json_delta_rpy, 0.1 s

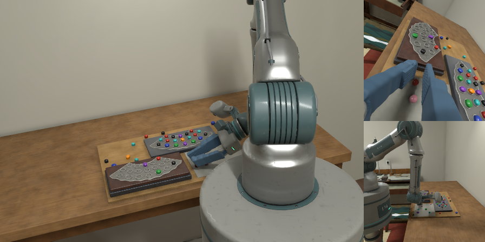R 377 186 46, -7 87 -49, 97 17 16, 16. Base. Camera -724 154 755, 88 5 -47, 1 -100 -8

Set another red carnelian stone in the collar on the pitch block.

{"arm": {"position": {"x": 0.1, "y": -0.8, "z": -3.2}, "rotation": {"roll": -0.2, "pitch": 0.1, "yaw": -0.2}}}
